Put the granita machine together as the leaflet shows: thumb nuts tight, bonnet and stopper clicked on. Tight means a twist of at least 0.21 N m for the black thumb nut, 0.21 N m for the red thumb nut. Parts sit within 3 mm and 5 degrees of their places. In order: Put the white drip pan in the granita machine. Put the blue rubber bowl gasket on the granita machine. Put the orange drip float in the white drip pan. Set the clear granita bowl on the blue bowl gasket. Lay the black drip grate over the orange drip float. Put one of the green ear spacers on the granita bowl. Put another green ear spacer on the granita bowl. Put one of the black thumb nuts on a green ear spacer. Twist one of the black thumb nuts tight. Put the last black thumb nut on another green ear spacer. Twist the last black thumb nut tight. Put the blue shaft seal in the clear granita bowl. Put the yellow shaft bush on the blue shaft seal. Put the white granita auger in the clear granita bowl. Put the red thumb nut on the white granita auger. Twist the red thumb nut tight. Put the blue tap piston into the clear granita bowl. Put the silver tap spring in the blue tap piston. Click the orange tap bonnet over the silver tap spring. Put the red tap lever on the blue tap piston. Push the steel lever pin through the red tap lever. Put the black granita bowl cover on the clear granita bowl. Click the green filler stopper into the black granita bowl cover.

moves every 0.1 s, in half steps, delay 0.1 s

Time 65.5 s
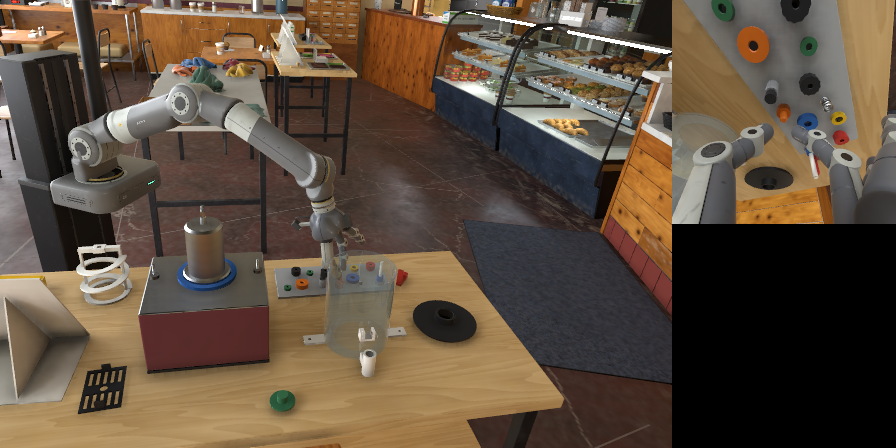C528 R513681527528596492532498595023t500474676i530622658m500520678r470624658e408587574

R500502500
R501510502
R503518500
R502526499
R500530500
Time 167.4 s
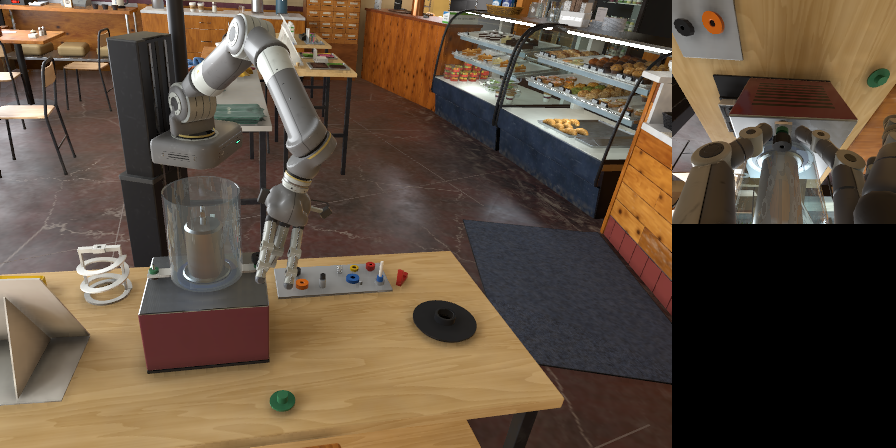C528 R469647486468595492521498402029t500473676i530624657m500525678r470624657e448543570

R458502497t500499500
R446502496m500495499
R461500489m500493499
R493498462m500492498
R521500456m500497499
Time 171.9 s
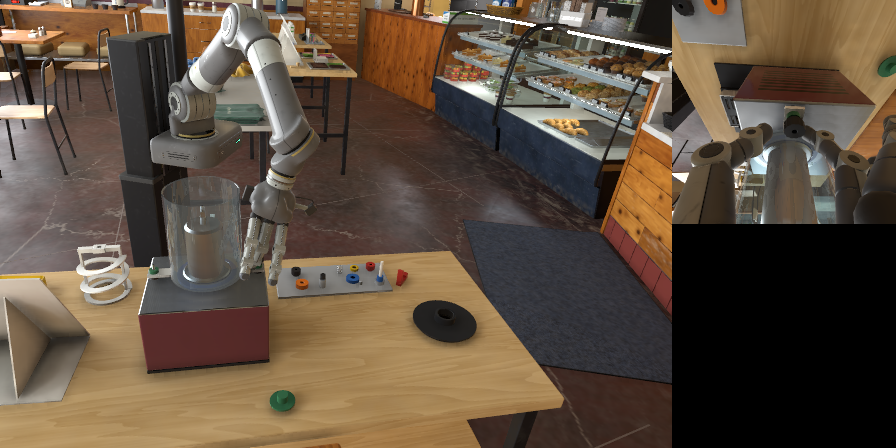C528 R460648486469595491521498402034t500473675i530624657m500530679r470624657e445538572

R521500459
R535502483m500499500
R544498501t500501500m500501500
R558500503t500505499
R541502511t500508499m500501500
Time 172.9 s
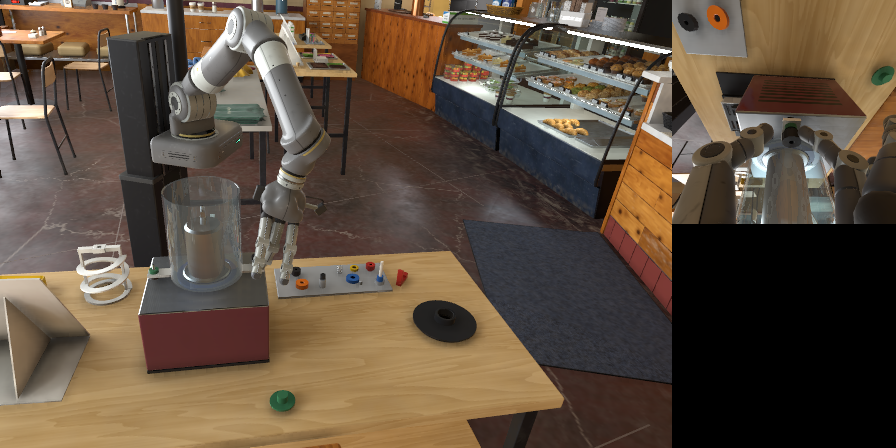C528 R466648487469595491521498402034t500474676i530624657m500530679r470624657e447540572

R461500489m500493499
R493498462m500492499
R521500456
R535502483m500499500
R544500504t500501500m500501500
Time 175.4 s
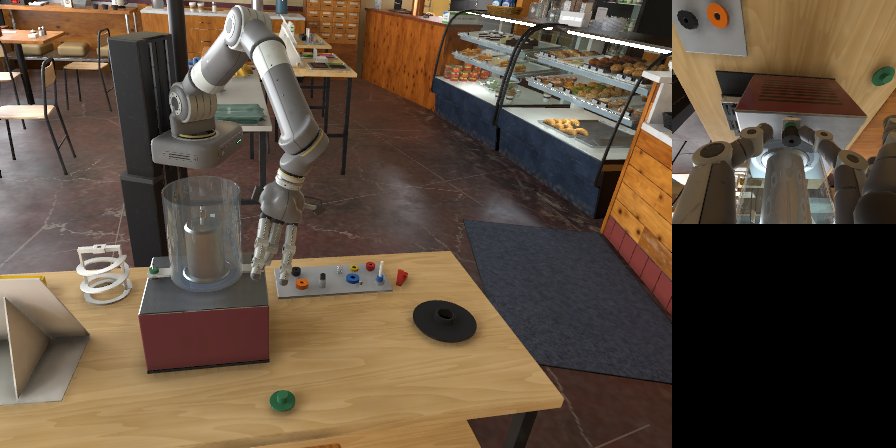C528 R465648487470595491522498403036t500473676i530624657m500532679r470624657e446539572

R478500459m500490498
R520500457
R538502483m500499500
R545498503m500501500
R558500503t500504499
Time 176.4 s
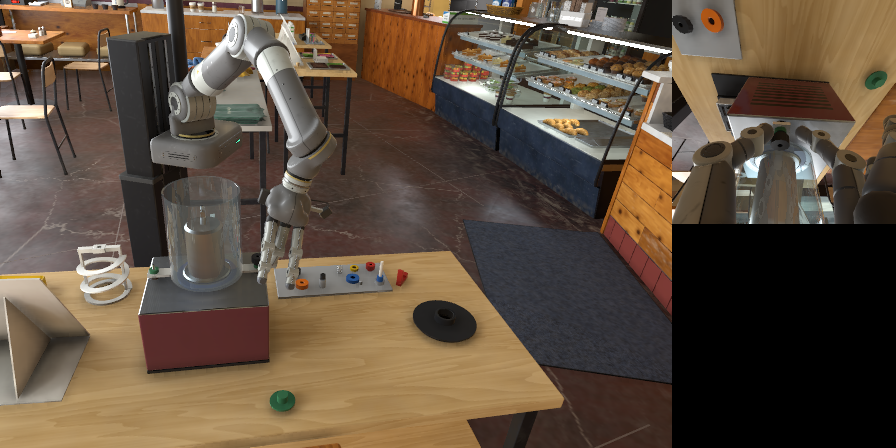C528 R469648484469595490525498403028t500474676i530624657m500526678r470624657e448544570

R486500501502454499500t500498500
R484498502503450498500
R483498501502450496500
R486498498500456497500
R490498500500468497500
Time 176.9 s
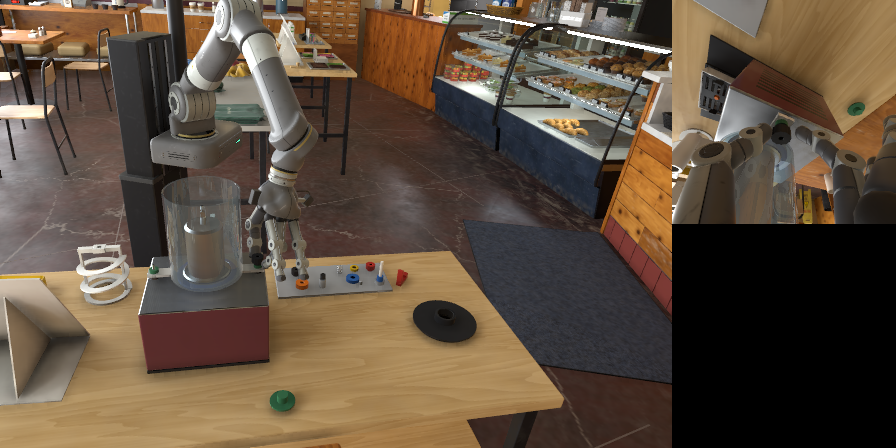C528 R465648484478595480564499424031t500472676i530624657m500526678r470624657e440534573

R496498501500482500500m500495500
R498500501500494500500
Rm500495500
Rt500502499m500498499
Rt500508498i500497503m500489496r500497503
Rt500514496i500494505m500480492r500493506
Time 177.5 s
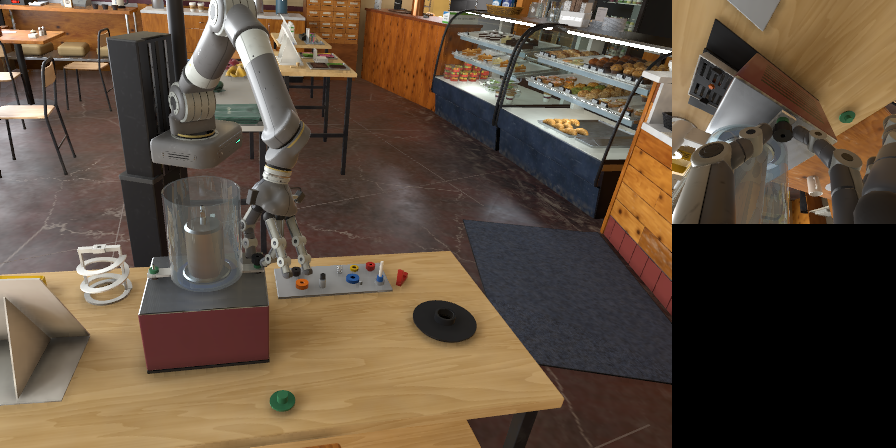C528 R464647484481596477573498432026t500472676i530624657m500522678r470624657e437531574

Rt500515495i500493506m500477490r500493506
Rt500515495i500492506m500476490r500492506
R500498500500512500500t500517494i500492506m500474489r500492506
R502498499500536500500i500492506m500473488r500492506
R502500499500552500500i500492505r500492505
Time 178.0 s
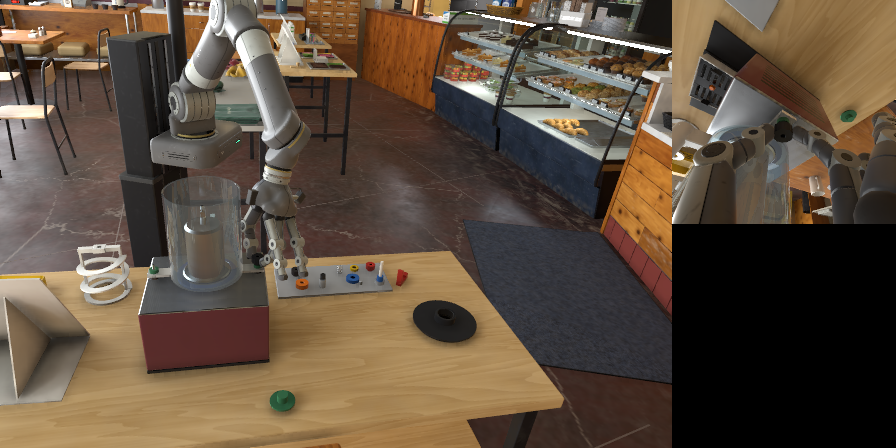C528 R464648484480596478570498429021t500476675i530614665m500520677r470614666e438531574

R500498497500556500500i500492505r500492505
R500498497500556500500i500492505r500493504
R500498497500556500500i500492505r500493504
R499498498500556500500t500517493i500493504
R500500500500558500500
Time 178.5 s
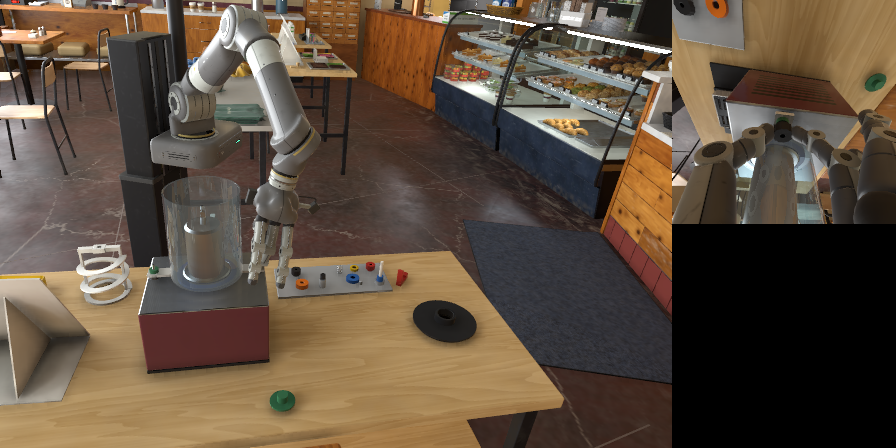C528 R465648483472596491525498403020t500476675i530602673m500519677r470603673e444540570

R500500500500544500500r500497501
R500500500500520500500
Ri500498500r500497501
Rr500497501
Ri500498501r500497501
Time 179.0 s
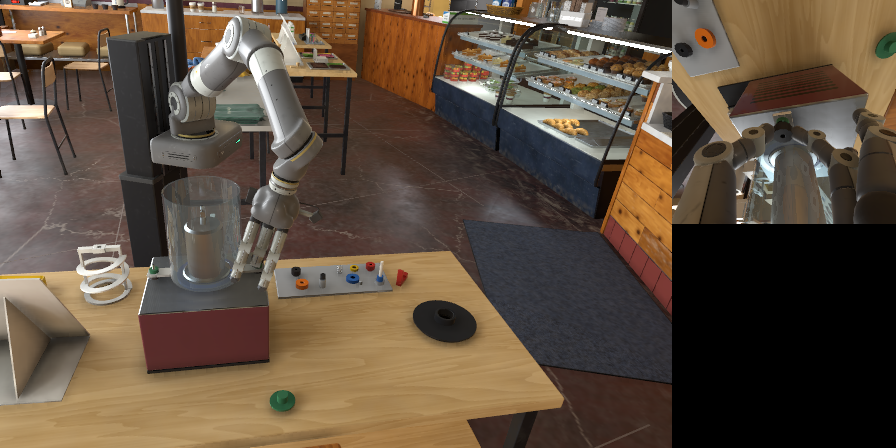C528 R464648483471596500496498400020t500476675i530596676m500519677r470597675e447545567

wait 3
Rt500509497m500486495
Rt500499500m500499500
Rt500498500i500501500m500501500
Rt500497500m500502500
Rm500502500
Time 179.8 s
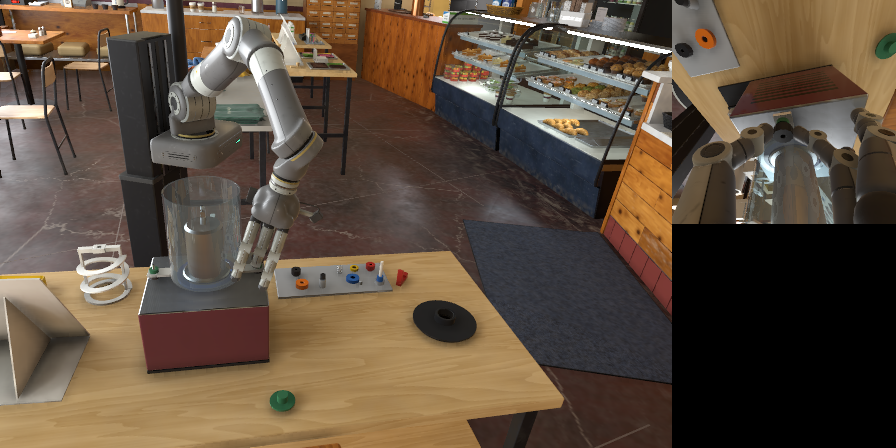C528 R465647483471596500495498400024t500474675i530596676m500521677r470594676e447545567

hold
Rt500501500
Rt500501500
R500498500500490500500
R500498503500470500500
R500498503500450500500i500503498m500502500r500504498
R498500504500436500500i500508495r500509496
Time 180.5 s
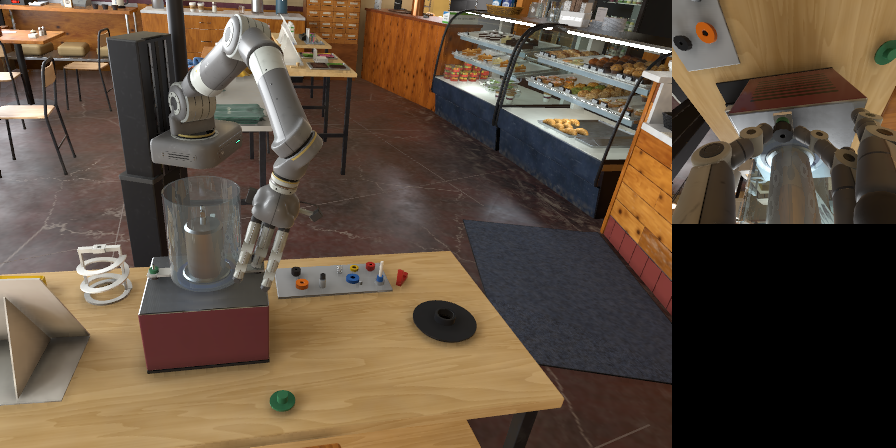C528 R465647483471596497506498400027t500473675i530596676m500523678r470594676e446543568

R498500504500430500500t500499500i500517489m500502500r500519490e469456519
R498498504498428501500i500515491r500515491
R500498503500438500500i500511493m500501500r500511493
R500500503500456500500i500506496r500506495
R498500501500474500500t500504500i500511491m500496500r500512491
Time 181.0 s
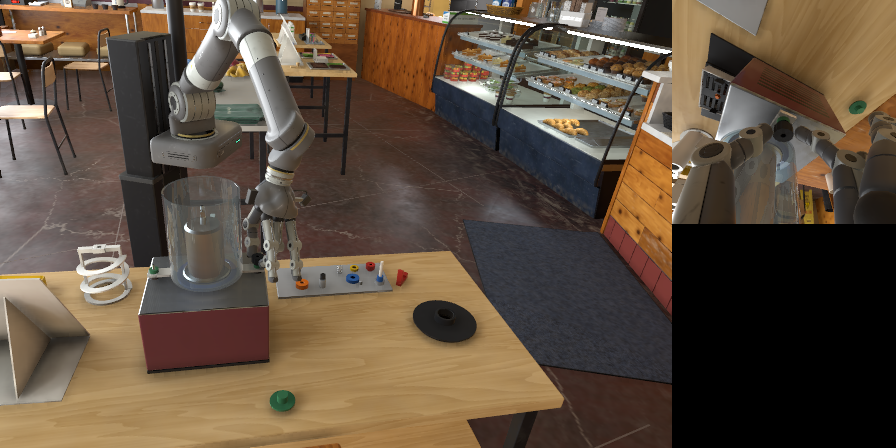C528 R464647484479596480565499424030t500472675i530614666m500525678r470613666e439533573

hold
Rt500504500
Rt500499500m500496500
Rt500506498i500498501m500491497r500500499
Rt500513496i500493506m500481493r500497503
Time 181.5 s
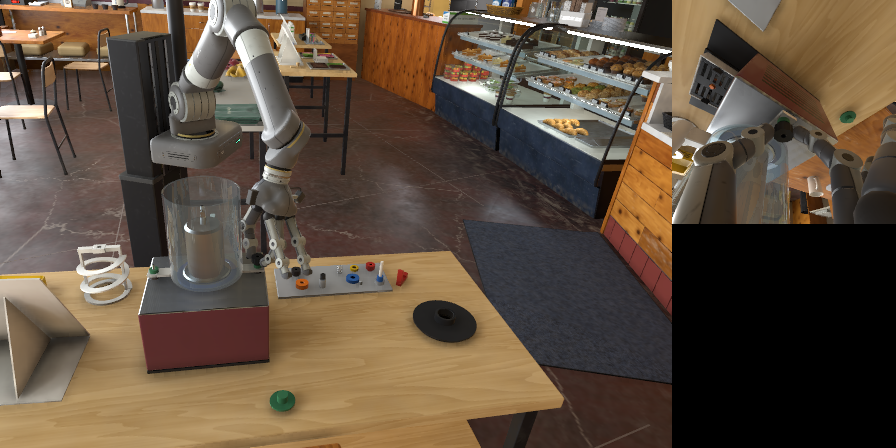C528 R464647484481596478573499432024t500474676i530624657m500521678r470623659e437531574

Rt500519493i500492506m500474488r500493505
Ri500492506r500492506
R502498499499512498500t500519493i500492506m500473488r500492506
R502498499499536498500i500492505r500492505
R502498496500552500500i500492505r500492505
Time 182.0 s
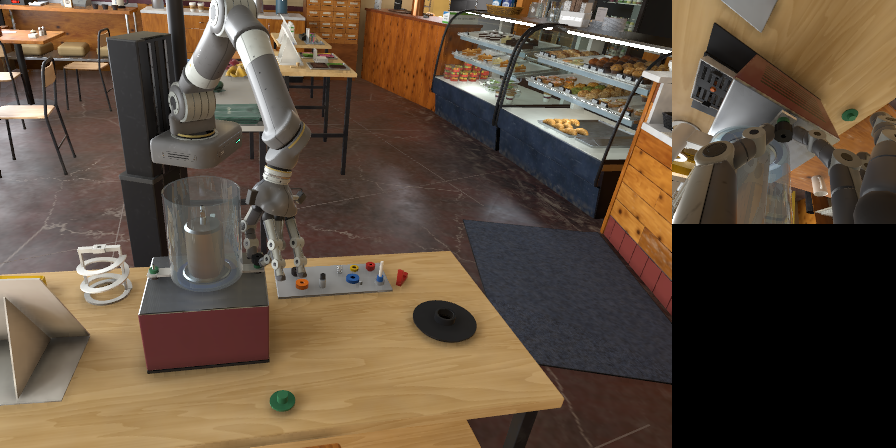C528 R464648484480596479567498426020t500476675i530613666m500520677r470612667e437531574

R502500496500556500500i500492505r500492505
R502500499500544500500i500492505r500492505
R500498500500522500500i500492504r500493504
Ri500491504r500496502
hold
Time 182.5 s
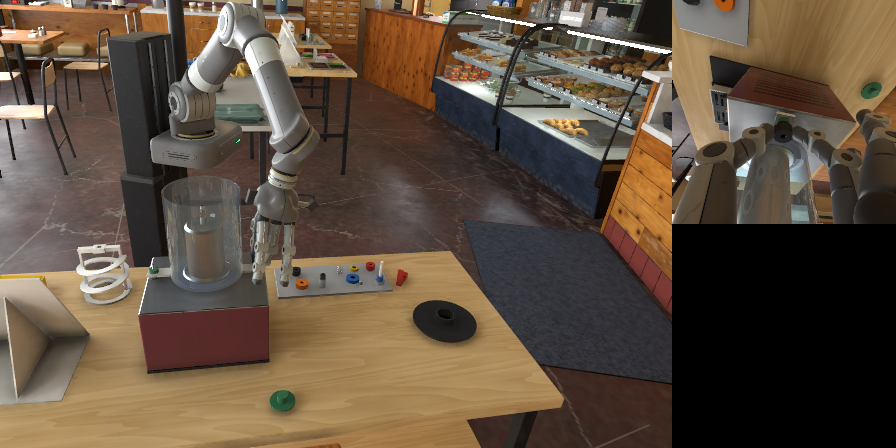C528 R465648484474596487539498408021t500476676i530600673m500520677r470600674e443537571

Ri500496502r500498501
hold
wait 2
R499500498500528500500
R499500496500552500500
R496500495500560503500
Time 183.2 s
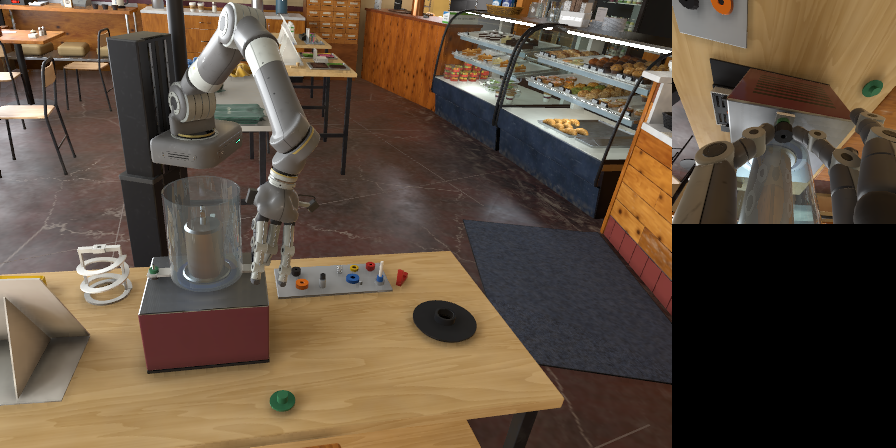C528 R465648484474596489531498405020t500476676i530595676m500520677r470598675e444539571

R492498496498556501500
R492498499500534500500m500475489r500499500
hold
hold
Rt500517493m500475490r500498501
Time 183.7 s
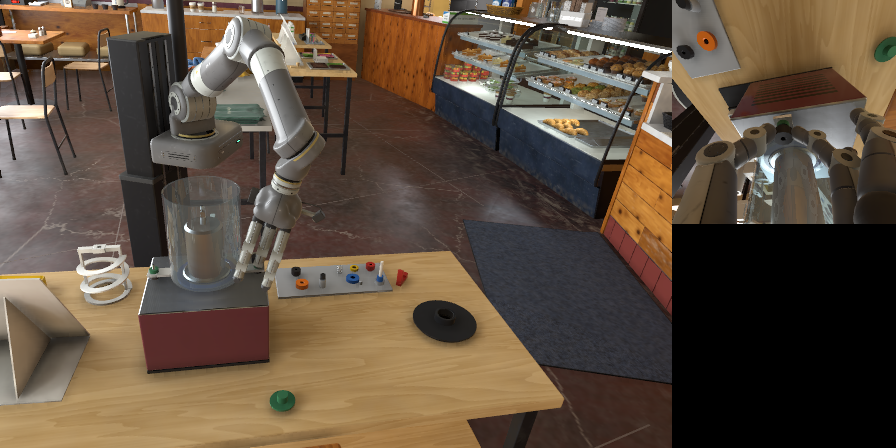C528 R466648483471596499496498400019t500477676i530595676m500520677r470597676e447545567

hold
hold
hold
R498498501500500500500
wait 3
R498500501500500500500
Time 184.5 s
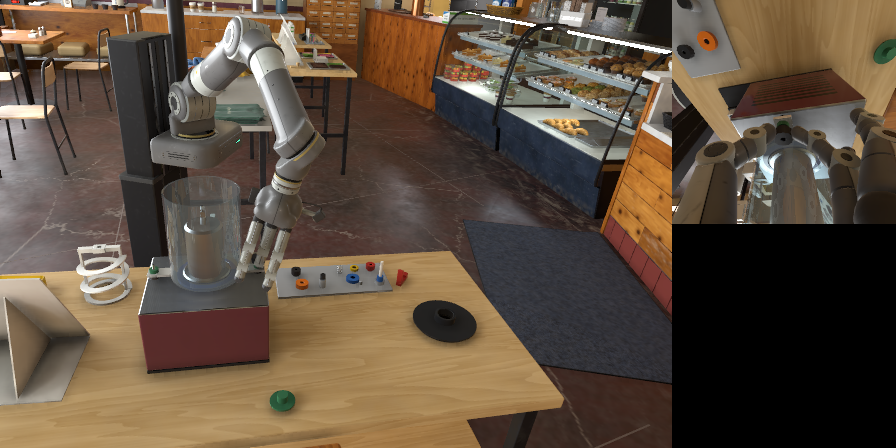C528 R466648483472596499497498400019t500477675i530595676m500519677r470595677e447545567

hold
R498498501
hold
R500500500500500500500
hold
hold
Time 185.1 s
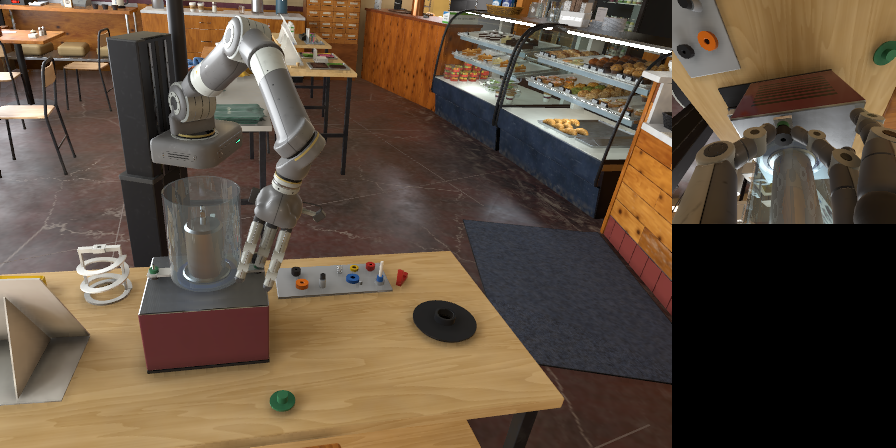C528 R466648483472596499498498400018t500477675i530595676m500519677r470595677e447545567

hold
Rt500514495m500481493
Rt500505498m500493497
Rt500499500m500501500
Rt500498500m500502500
Rt500497500m500502500
Rt500496500m500503500
hold
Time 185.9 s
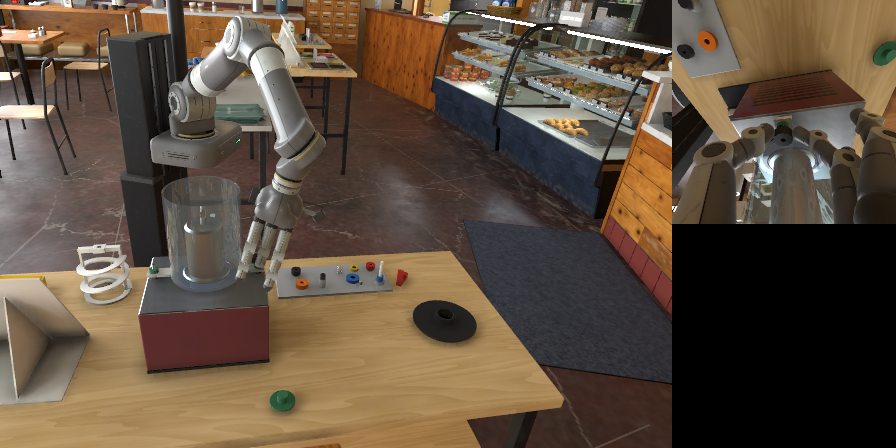C528 R466648483472596499498498400024t500474676i530595676m500522677r470595677e447545567

Rt500499500i500502499m500502500r500502499
R498498501t500499500i500514493m500502500r500515491
R493490500500504500500i500517491m500502500r500517491
R490478500500508503500i500520488r500516490
R492468499i500516488r500515489
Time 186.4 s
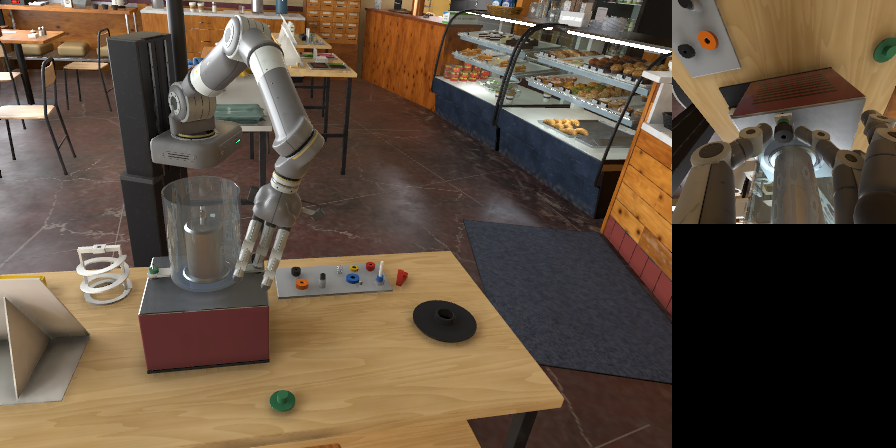C528 R465646483472596499496498400030t500472676i530609669m500525677r470610669e446544567

R498464501i500512491m500501501r500512490
R500472500i500507494r500509493
R500482500r500505496
R500492500
Ri500504496
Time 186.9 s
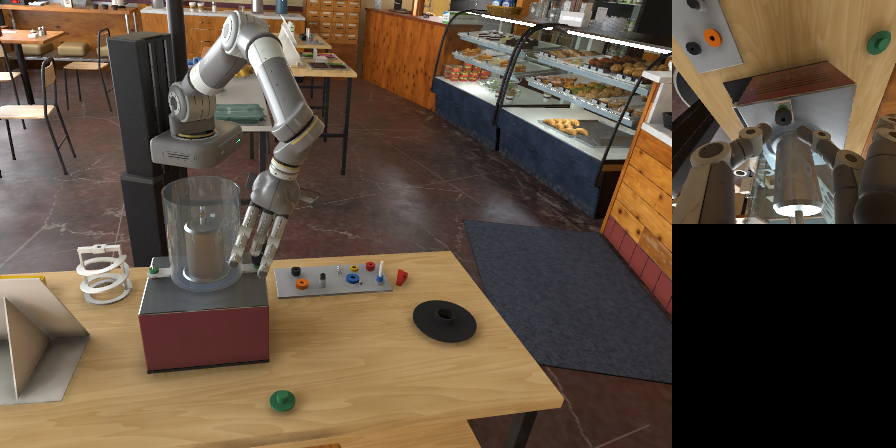C528 R465639483471596500495498400031t500472676i530621660m500526678r470624657e445542569

Ri500505496
hold
hold
R515498503500506500500t500497500i500501499m500502500
R534498512500512500500
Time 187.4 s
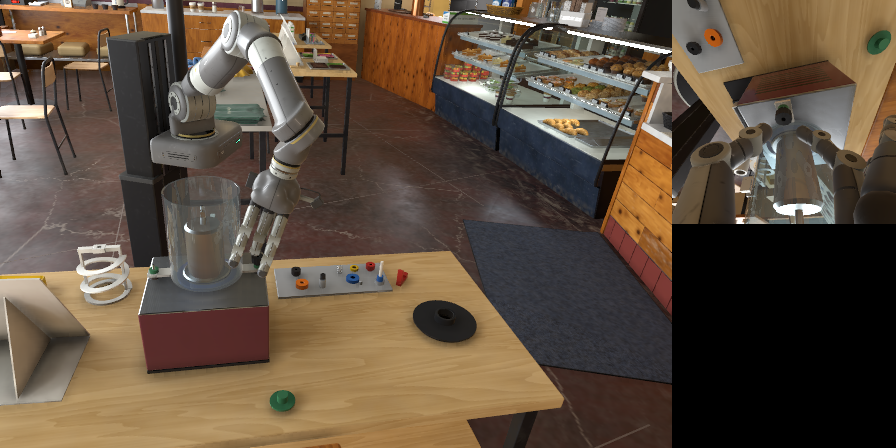C528 R465639483471596500494498400032t500472676i530625657m500527678r470625657e446542569

R556500530500524497500t500498500
R570500552500536497500
R571500576499550496500
R565504597499562496500
R549510609499570496500
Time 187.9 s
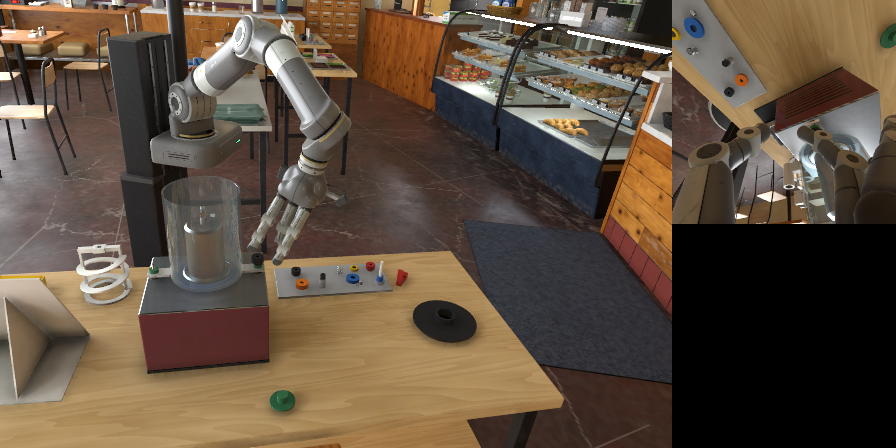C528 R482639498475596509460498409036t500470676i530625657m500528678r470625657e452545573

R533518611498574497500
R517526611498576497500
R503534609496576495500
R489548604495576496500
R481562593496576498500
